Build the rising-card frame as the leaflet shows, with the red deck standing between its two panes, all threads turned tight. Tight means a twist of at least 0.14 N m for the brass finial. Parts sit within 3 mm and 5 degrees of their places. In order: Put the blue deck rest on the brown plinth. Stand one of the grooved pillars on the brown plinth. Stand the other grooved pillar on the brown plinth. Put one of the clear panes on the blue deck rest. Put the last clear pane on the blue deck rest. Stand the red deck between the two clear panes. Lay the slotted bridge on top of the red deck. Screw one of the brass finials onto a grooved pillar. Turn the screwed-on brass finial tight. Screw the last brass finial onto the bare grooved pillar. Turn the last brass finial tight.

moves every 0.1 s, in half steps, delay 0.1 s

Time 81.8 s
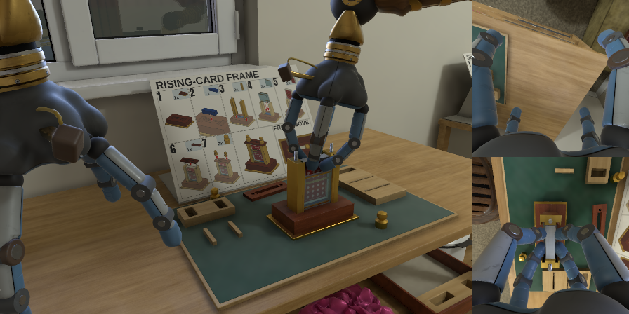C520 R533560404476596488529518594023t500478678i521501678m502520678r479498678e641472364 L451554335508600506496507400195t500610679i610500679m500390679r390500679e426498229

Rt501507496
Rt501507497
Rt501507497
Rt501508497
Rt501508496
Rt501504498i496496498m496496498r505504498
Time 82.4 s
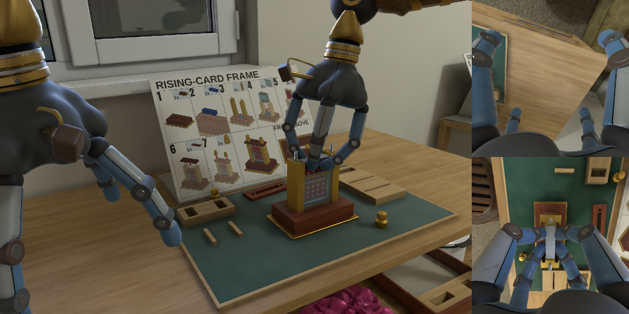C520 R533560404476596488529518594023t500478678i521501678m502520678r479498678e641472364 L451554335508600506496507400195t500610679i610500679m500390679r390500679e426498229

R502496498t500499500i500499500m500499500r501500500
Ri501500500m500501500r499500500
Rt500498500i502499500m499502500r498501500
Rt500498500i502499500m499502500r498501500
Rt500497500i503499500m499503500r497501500
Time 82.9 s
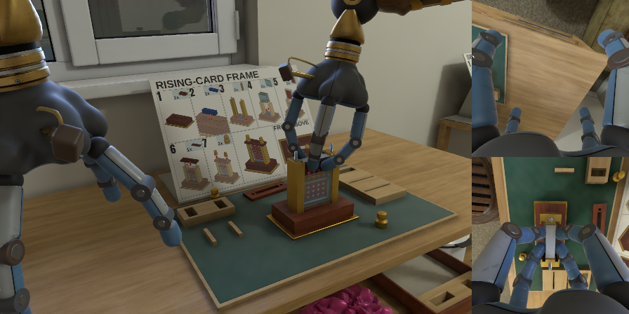C520 R534559404476596488529518594027t500476679i523502678m502522678r477498679e641472364 L451554335508600506496507400195t500610679i610500679m500390679r390500679e426498229

R498492498t500491500i510499500m499511500r489501500
R498482498t500486500i515499501m499515500r484502500
R500462496t500484500i518499501m499518500r482501500
R500438496r488501500e508472517
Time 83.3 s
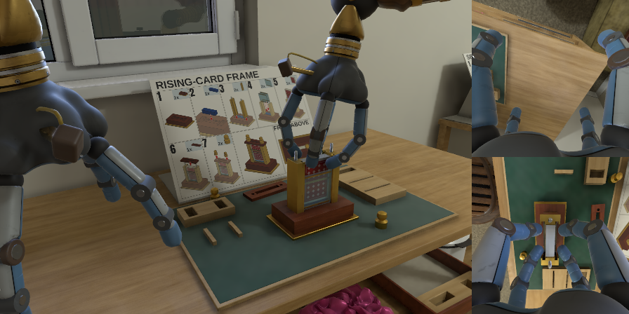C520 R533557404476596488529518594051t500464679i535501678m501534678r465499679e641472364 L451554335508600506496507400195t500610679i610500679m500390679r390500679e426498229

R500424498500498500500i506499500e507464523
R498422502500494500500e503464525
R491444511504482498500
R481482524510460497500
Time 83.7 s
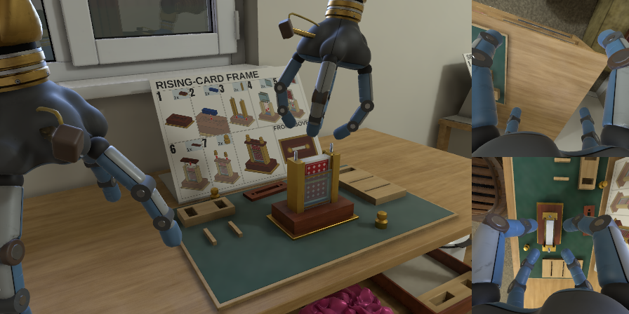C520 R533541405477597489526517595068t500456679i544500679m501544678r456500679e644465367 L451554335508600506496507400195t500610679i610500679m500390679r390500679e426497229

R471518539516440498500
R462546548521426496500e430474550
R462560552521418494500e416474551
R462562554519414494500e408480544
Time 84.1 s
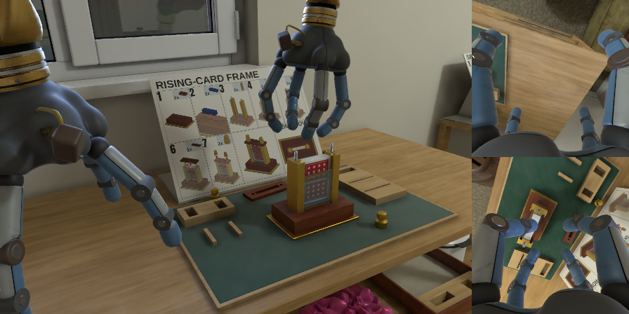C520 R527547415484598491478505597068t500456679i544500679m501544678r456500679e634459377 L451554335508600506496507400195t500610679i610500679m500390679r390500679e426498229

R462562554519414494500e403486537
R462562554517414492500e398490531
R462562550515416492500e393496522
R464560550513420491500e392502512
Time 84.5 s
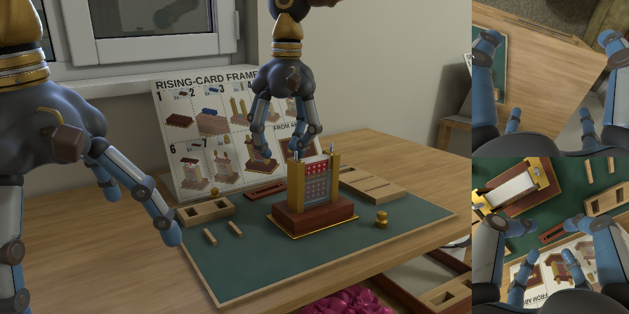C520 R518562427494600495423499563068t500456679i544500679m501544678r456500679e613455385 L451554335508600506496507400195t500610679i610500679m500390679r390500679e426498229

R471558541511434493500e405508503
R483554524507456495500
R493542511504478496500
R500528502504492498500
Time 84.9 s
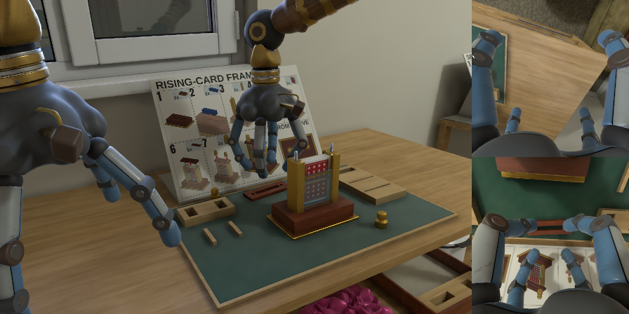C520 R513574435500600498403501525068t500456679i544500679m501544678r456500679e594456386 L451555335508600506496507400195t500610679i610500679m500390679r390500679e426498229

R500514498
hold
hold
R502498498
hold
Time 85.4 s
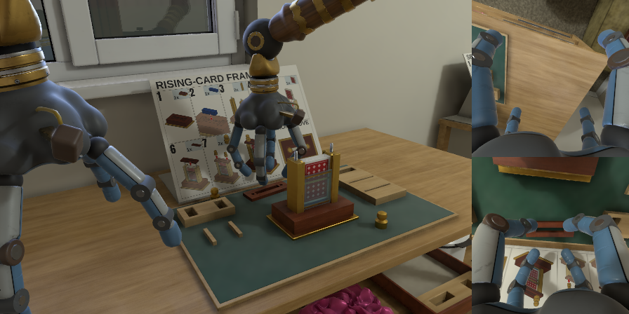C520 R513577435501600500403501523068t500456679i544500679m501544678r456500679e591458385 L451554335508600506496507400195t500610679i610500679m500390679r390500679e426498229

hold
R502504498
R502512498
R502524498
R502534498500500502500
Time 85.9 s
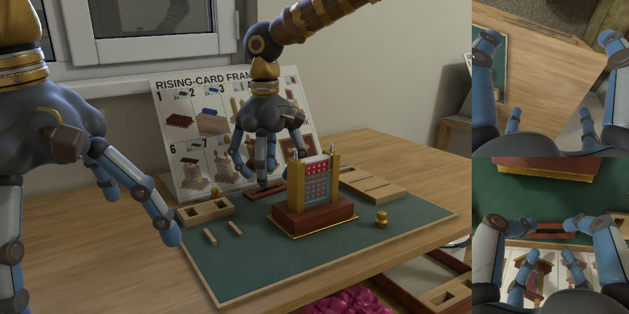C520 R513579435501600500403501523068t500456679i544500679m501544678r456500679e590459385 L451554335508600506496507400195t500610679i610500679m500390679r390500679e426498229

R500536498
R500528498
R502516496
R502506498
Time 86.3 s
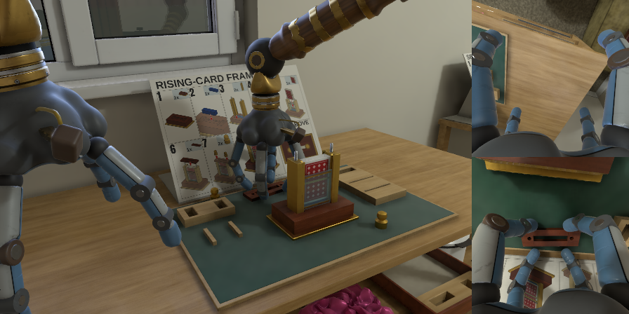C520 R513587435500600499403500523068t500456679i544500679m501544678r456500679e587464382 L451554335508600506496507400195t500610679i610500679m500390679r390500679e426498229

R500500498
R500500498
Rr498500501
Ri501500501m499501501
Rt500502501i498500501m499498501r501500501
Rt500504500i496500500m500496500r504500500
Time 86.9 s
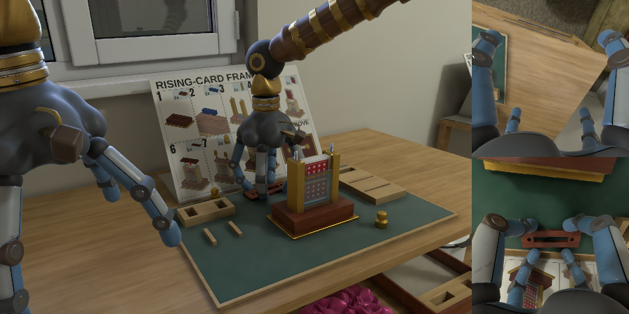C520 R513587435500600500403500524068t500456679i544500679m500544679r457500678e586464382 L451554335508599506496507400195t500610679i610500679m500390679r390500679e426498229

Rt500505500i495501500m500495500
Rt500506500i494501500m500495500r505500500
Rt500505500i495500500m500495500r504500500
Rt500505500i494500500m500495500r504500500
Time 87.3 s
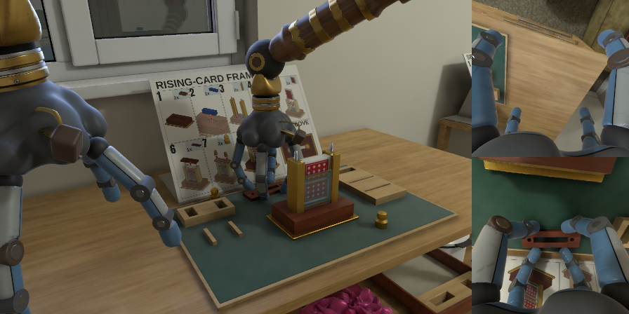C520 R513587436500600499403500524056t500462679i538500679m500538679r461500679e586464382 L451554335508599506496507400195t500610679i610500679m500390679r390500679e426498229

Rt500502499i497500499m500498499r502500499
Rt500505497i494500497m500494497r506500497
R500500498i492501497m500492497r507500497
R500490498t500505498i493501497
R502478498m502495498r505498498e501486508
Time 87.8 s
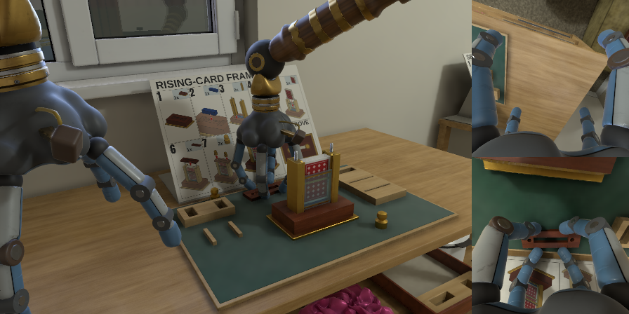C520 R513587435500600499403500524050t500465678i535499678m499535678r464501677e586464382 L451555335508599506496507400195t500610679i610500679m500390679r390500679e426498229

R502458498m501496498r504499499e510476515
R500438498t500502499i494501498m502496498r504499499e520470518
R500428498t500503499i493501497m502494498r505499498e522468519
R502426496t500504499i492502497m502493498r506499498e522466517
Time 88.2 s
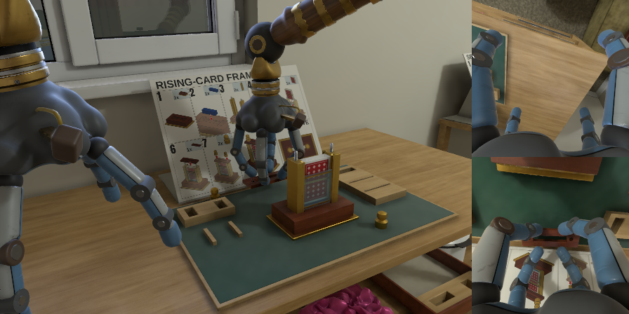C520 R513577436500600500403500524046t500467677i533498677m498533677r467501677e591459385 L451554335508599506496507400195t500610679i610500679m500390679r390500679e426498229

R500426498i492502497r507499498e516464516
R500426498m502493497
R503428490t500504498
R512432481498502500500
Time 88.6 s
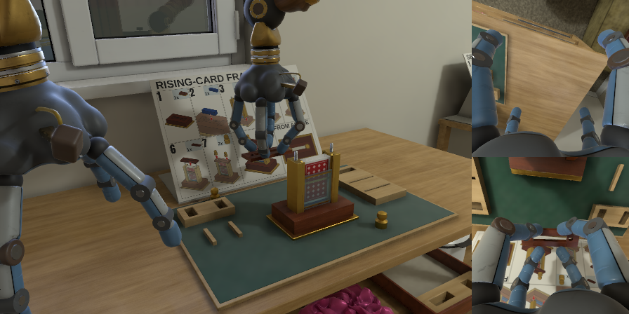C520 R513561435500600500403500524045t500468677i532497677m497532677r468502677e598451389 L451554335508600506496507400195t500610679i610500679m500390679r390500679e426498229

R525446459498504500500e543474507
R539458438500506500500e562478501
R552466419498506500500e575488493
R559470410498506500500e578494487
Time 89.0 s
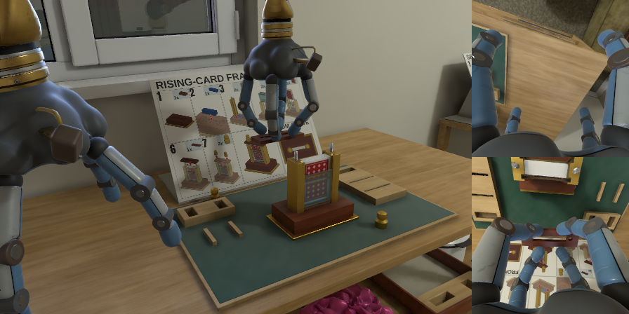C520 R519550425499600501404499527044t500468677i532497677m497532677r468503677e610445390 L451554335508599506496507400195t500610679i610500679m500390679r390500679e426498229

R557474410498508500500e573498482
R550480417498508500500e560498483
R535492440
R522504462
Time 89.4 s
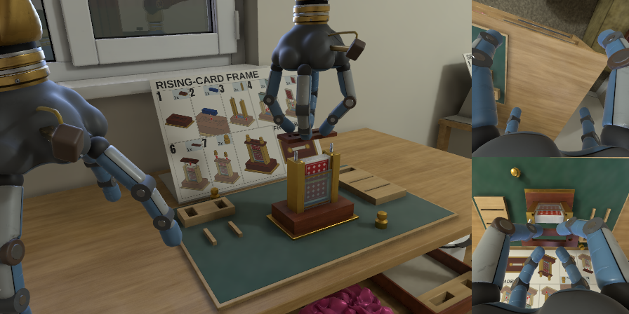C520 R531544407499600501405499532044t500468677i532497677m497532677r468503677e628443386 L452554335508599506496507400195t500610679i610500679m500390679r390500679e426498229

R508508481496502498500
R501506494
hold
R500500498
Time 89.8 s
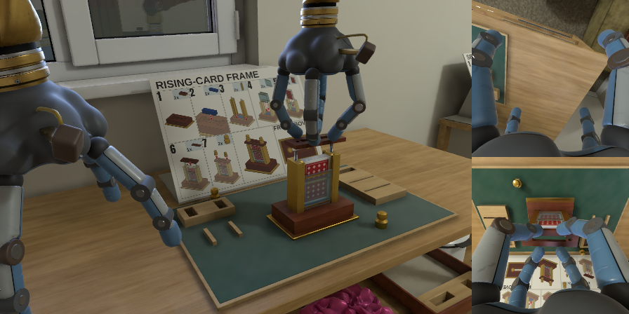C520 R533546404500600500406500533044t500468677i532497677m497532677r468503677e631444385 L451554335508600506496507400195t500610679i610500679m500390679r390500679e426498229

hold
hold
R500500496502500500500
R498502496502500498500
